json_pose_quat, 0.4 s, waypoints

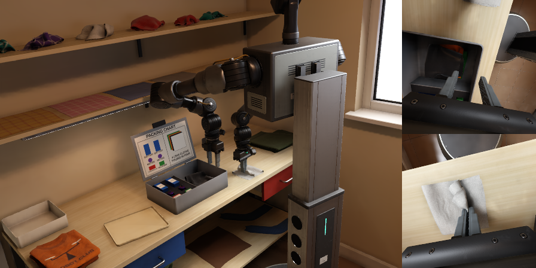R 391 -1 806, 0 0 -100, -25 97 0, 3. L 341 214 932, 0 0 -100, -99 -15 0, 46. Base. Camera -1103 1082 1746, 81 -46 -36, -51 -86 -7
{"right": {"position": [0.391, -0.001, 0.806], "rotation": [0.002, 0.124, -0.992, 0.000], "gripper": 0.003}, "left": {"position": [0.341, 0.214, 0.932], "rotation": [0.002, -0.758, 0.652, -0.001], "gripper": 0.046}, "base": [0.000, 0.000, 0.000]}

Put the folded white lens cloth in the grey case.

{"right": {"position": [0.393, 0.007, 0.805], "rotation": [0.004, 0.124, -0.992, -0.035], "gripper": 0.023}}
